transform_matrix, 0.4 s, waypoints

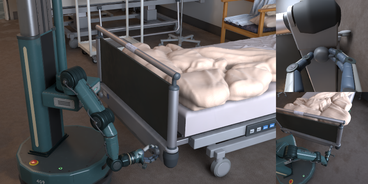R 534 -17 332, 71 70 0, -5 5 -100, 35, tips 0 -26 122, 10 23 122, -10 24 122. Camera 976 -1602 1391, -29 87 -41, 95 32 0
matrix: 0.701 -0.053 0.711 0.534 -0.709 0.054 0.703 -0.017 -0.076 -0.997 0.000 0.332; gripper: 0.035; thumb: 0.000 -0.026 0.122; index: 0.010 0.023 0.122; middle: -0.010 0.024 0.122

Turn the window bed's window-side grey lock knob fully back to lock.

matrix: 0.704 -0.038 0.709 0.555 -0.708 0.037 0.705 0.006 -0.052 -0.999 -0.001 0.333; gripper: 0.020; thumb: 0.000 -0.016 0.120; index: 0.010 0.018 0.121; middle: -0.010 0.018 0.121
